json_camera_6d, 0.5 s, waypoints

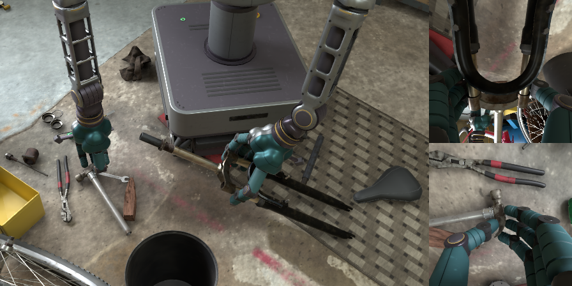R -422 74 1667, -11 65 75, -42 -72 56, 13, tips 0 -19 231, 37 20 234, 0 23 234, -37 5 231. L 70 110 1470, -52 55 65, -4 75 -66, 116, tips 0 77 232, 37 -66 235, 0 -67 234, -37 -74 234. Camera 1402, 7 -64 -76
{"right": {"position": [-0.422, 0.074, 1.667], "rotation": [-0.902, 0.249, -0.352, -0.416, -0.718, 0.558], "gripper": 0.013, "thumb": [0.000, -0.019, 0.231], "index": [0.037, 0.020, 0.234], "middle": [0.000, 0.023, 0.234], "ring": [-0.037, 0.005, 0.231]}, "left": {"position": [0.070, 0.110, 1.470], "rotation": [0.851, 0.370, 0.373, -0.037, 0.751, -0.660], "gripper": 0.116, "thumb": [0.000, 0.077, 0.232], "index": [0.037, -0.066, 0.235], "middle": [0.000, -0.067, 0.234], "ring": [-0.037, -0.074, 0.234]}}

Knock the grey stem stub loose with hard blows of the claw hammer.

{"right": {"position": [-0.422, 0.046, 1.687], "rotation": [-0.960, 0.118, -0.254, -0.252, -0.761, 0.598], "gripper": 0.000, "thumb": [0.000, -0.004, 0.224], "index": [0.037, 0.013, 0.231], "middle": [0.000, 0.009, 0.229], "ring": [-0.037, 0.003, 0.231]}, "left": {"position": [0.071, 0.107, 1.466], "rotation": [0.852, 0.368, 0.374, -0.038, 0.754, -0.655], "gripper": 0.101, "thumb": [0.000, 0.058, 0.231], "index": [0.037, -0.058, 0.234], "middle": [0.000, -0.058, 0.234], "ring": [-0.037, -0.062, 0.234]}}
